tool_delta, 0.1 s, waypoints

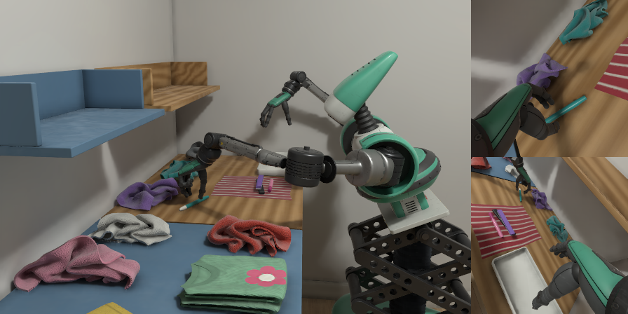R 180 307 1897, 1 100 -1, -93 0 -37, 96, tips 15 -12 123, 21 106 124, 4 106 125, -13 107 122, -28 104 102. L -141 470 1430, 0 100 0, 85 0 -52, 36, tips 15 -22 125, 24 -72 125, 6 -72 125, -10 -40 66, -22 -39 59. Base. Camera 511, 0 23 97, 100 0 0

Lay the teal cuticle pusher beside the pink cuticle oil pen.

R500500500500500501500 L502497518500500500499t500500500i500500500m500500500l500500500
